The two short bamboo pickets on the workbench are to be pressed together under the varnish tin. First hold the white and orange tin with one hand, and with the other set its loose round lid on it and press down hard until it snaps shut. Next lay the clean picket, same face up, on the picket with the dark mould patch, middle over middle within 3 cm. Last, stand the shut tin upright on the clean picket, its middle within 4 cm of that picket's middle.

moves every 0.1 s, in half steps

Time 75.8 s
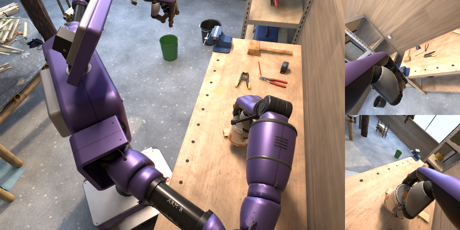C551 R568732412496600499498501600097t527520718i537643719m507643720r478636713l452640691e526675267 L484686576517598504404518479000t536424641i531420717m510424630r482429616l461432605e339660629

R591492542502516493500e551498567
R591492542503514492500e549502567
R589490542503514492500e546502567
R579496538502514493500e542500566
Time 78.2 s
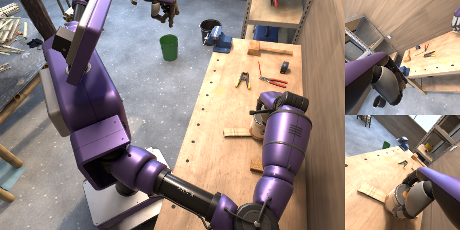C551 R596742425500600500514500599099t527518718i537643719m507644720r478636713l452640691e538678284 L484686576517598504404518479000t536424641i531420717m510424630r482429616l461432605e339659629

Rt500498500i500502500m500502500r500503500l500503500
Rt500497500i500503500m500503500r500504500l500504500
Rt500496500i500504500m500504500r500505500l500505500
Rt500489500i500512500m500511500r500518500l500517499
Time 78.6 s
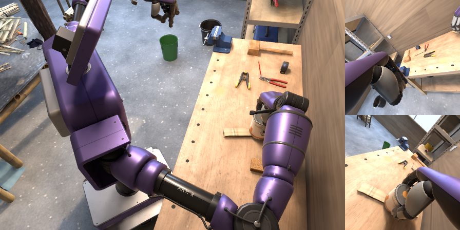C551 R596742425500600500514500599107t527515718i538648719m507648720r478642713l452646691e538678284 L484686576517598504404518479000t536424641i531420717m510424630r482429616l461432605e339659629

R499494499t500486500i499516500m500516500r500523500l500521497
R499480499i499512500
R496462499e515488527
R496438499e515476527
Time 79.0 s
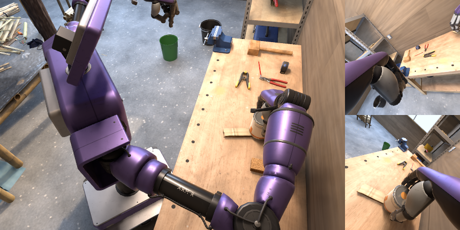C551 R596737425500600500514500599134t527502718i537662720m507662720r478663713l452665688e538676284 L484686576517598504404518479000t536424641i531420717m510424630r482429616l461432605e339659629

R497418500
R499406499
R500400500
R497408500e521470544
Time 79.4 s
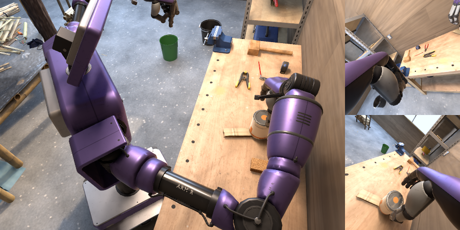C551 R597717425500600501514499599134t527501718i537662720m507663720r478663713l452665688e539670286 L484686576517598504404518479000t536424641i531420717m510424630r482429616l461432605e339660629

R496422501e519474540
R497442500e519480540
R497460500
R499482499
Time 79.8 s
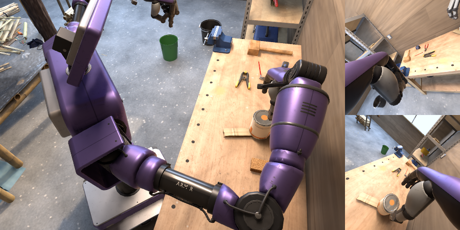C551 R596706425500600500514500599134t527501718i537662720m507663720r478663713l452665688e540664288 L483686576517598504404518479000t536424641i531420717m510424630r482429616l461432605e339660629

hold
hold
hold
hold
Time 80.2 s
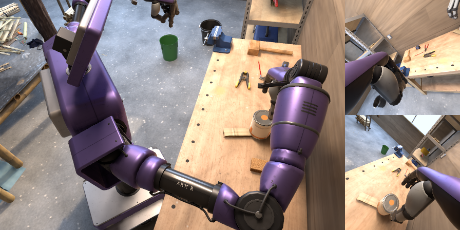C551 R597706425500600500514500599134t527501718i537662720m507663720r478663713l452665688e540664289 L484686576517598504404518479000t536424641i531420717m510424630r482429616l461432605e339660629

hold
hold
hold
hold
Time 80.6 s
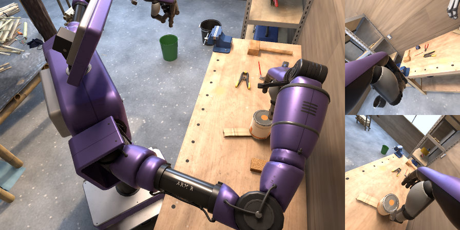C551 R597706425500600500514500599134t527501718i537662720m507663720r478663713l452665688e540664289 L484686576517598504404518479000t536424641i531420717m510424630r482429616l461432605e339660629

hold
hold
hold
hold
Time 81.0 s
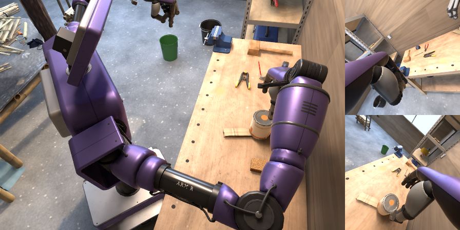C551 R597706425500600500514500599134t527501718i537662720m507663720r478663713l452665688e540664289 L484686576517598504404518479000t536424641i531420717m510424630r482429616l461432605e339660629

hold
hold
hold
hold
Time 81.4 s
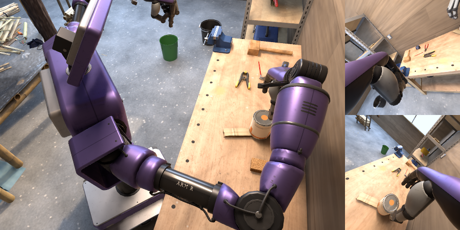C551 R597706425500600500514500599134t527501718i537662720m507663720r478663713l452665688e540664289 L484686576517598504404518479000t536424641i531420717m510424630r482429616l461432605e339660629

done
